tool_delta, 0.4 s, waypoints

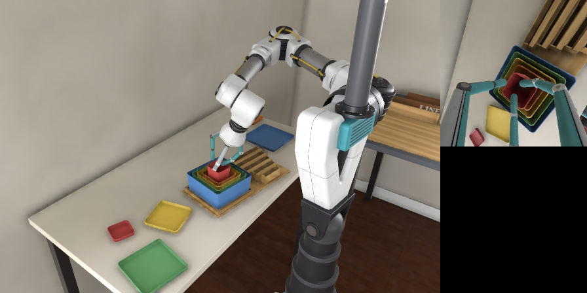R -6 715 1047, -31 89 33, 60 45 -66, 30, tips 0 -24 199, 17 11 199, -17 11 199. Base. Camera 844, 0 53 85, 100 -1 0

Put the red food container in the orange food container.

R501503506500500500546t500500500i536505503m464505503 B500500500
